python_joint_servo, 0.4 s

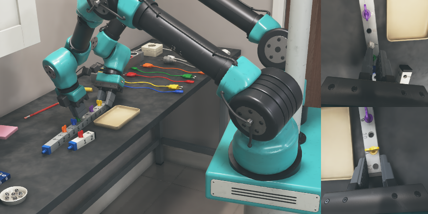R joints 10 53 90 30 41 62, 638 -233 24, 5 63 -78, 100 -9 0, 25. L joints -23 63 82 0 42 -88, 652 -68 57, -12 -29 -95, -93 38 1, 10. Camera -85 1251 714, 30 -87 -40, -95 -31 -3
right.servo_j([0.169, 0.928, 1.567, 0.518, 0.718, 1.078])
right.gripper.move(0.025)
left.servo_j([-0.398, 1.106, 1.431, -0.008, 0.740, -1.529])
left.gripper.move(0.010)

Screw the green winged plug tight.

right.servo_j([0.170, 0.931, 1.565, 0.520, 0.719, 1.076])
right.gripper.move(0.000)
left.servo_j([-0.399, 1.104, 1.425, -0.014, 0.752, -1.542])
left.gripper.move(0.017)
